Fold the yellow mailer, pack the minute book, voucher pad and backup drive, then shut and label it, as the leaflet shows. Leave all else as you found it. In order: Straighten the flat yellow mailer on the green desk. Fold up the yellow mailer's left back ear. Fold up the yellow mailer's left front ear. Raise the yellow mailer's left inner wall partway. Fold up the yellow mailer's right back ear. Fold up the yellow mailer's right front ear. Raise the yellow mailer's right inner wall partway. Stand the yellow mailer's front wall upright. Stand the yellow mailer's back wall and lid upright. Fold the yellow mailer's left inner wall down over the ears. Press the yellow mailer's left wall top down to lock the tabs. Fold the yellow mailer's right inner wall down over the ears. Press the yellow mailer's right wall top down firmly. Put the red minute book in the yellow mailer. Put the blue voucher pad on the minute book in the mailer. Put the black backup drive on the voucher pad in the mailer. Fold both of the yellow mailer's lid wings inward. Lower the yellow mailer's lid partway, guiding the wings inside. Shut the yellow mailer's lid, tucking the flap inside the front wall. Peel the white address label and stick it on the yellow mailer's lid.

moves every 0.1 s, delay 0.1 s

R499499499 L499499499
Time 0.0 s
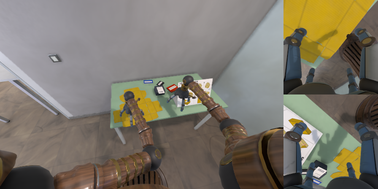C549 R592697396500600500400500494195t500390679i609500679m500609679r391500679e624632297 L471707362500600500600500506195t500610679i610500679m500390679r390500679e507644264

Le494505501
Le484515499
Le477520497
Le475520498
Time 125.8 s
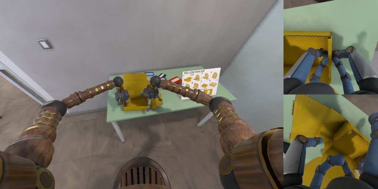C549 R514676394490596527401487510076t500452679i639500662m500547679r526500613e612613324 L451692388503600500433502425009t500514672i514496673m504486671r490504671e374611316

R501486498
R500494499499500500500
R500498499
hold
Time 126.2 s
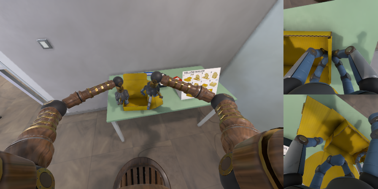C549 R514669393490596526401487510075t500452679i639500662m500547679r526500613e613609326 L451692388503600500433502425009t500514672i514496673m504486671r490504671e374611316

Lt500487492i474502480m498521485r521496485
R498499496500499500500
R495497491501497499500
R490493484501495498500
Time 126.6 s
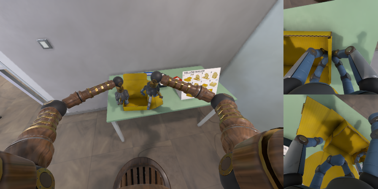C549 R514669392490596525401487509075t500452679i639500662m500547679r526500613e613609326 L451692388503600500433502425009t500514673i514496673m504486671r490504671e374611316

R485488475501491498500
R481486469501489497500
R480485467501488497500
R481487472501490497500
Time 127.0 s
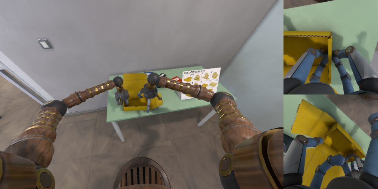C549 R507664381490596526401491495075t500452679i639500662m500547679r526500613e612607327 L451692388503600500433502425009t500514673i514496673m504486671r490504671e374611316

R486491479500493498500e492490509
R492494487500495499500e495494505
Re498498502
hold
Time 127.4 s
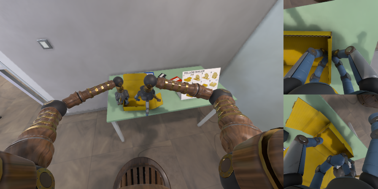C549 R502661374490596526401494484075t500452679i639500662m500547679r526500613e609604330 L451692388503600500433502425009t500514673i514496673m504486671r490504671e375611316

hold
hold
Rt500520504i453500512m500488477r476500514
Rt500542502i409500492m500483454r448500519
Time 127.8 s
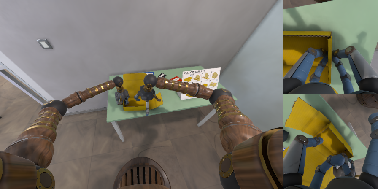C549 R502660374490596526401494485074t500453679i637500663m500546678r525500614e609604330 L451692388503600500433502425009t500514673i514496673m504486671r490504671e374611316

Rt500540499i410500471m500491462r448500517
Ri450500466m500499476r463500512
Ri481500480m500504493r485500502
Rt500506498i493500493r494500499
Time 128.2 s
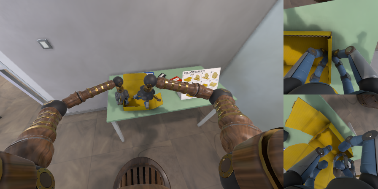C549 R502660374490596526401494485017t500495680i541500641m500532634r471500634e609604330 L451692388503600500433502425009t500514673i514496673m504486671r490504671e374611316

Ri495500493r496500498
Rt500503499i497500494 Li475503480m497520485
Lt500488492m498520485r520495485
R499500498501499499500
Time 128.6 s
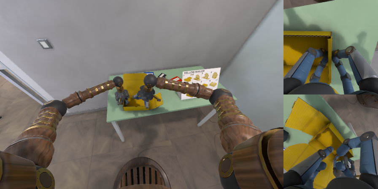C549 R502660374490596526401494485014t500500679i535500633m500534632r466500632e609604330 L451692388503600500433502425009t500514673i514496673m504486671r490504671e374611316

R498500498502497498500
R495501497504493497500 Lr520496485
R493502496507490496500 Li474502480m499521485r521496485
R491503495509488495500
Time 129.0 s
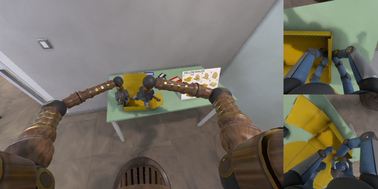C549 R500661373491595529403498477014t500500679i535500633m500534632r466500632e608603331 L451692388503600500433502425009t500514672i514496673m504486671r490504671e374611316

R491503495510486494500
R491503495510486494500
R490503494509486494500
R491503495509486494500
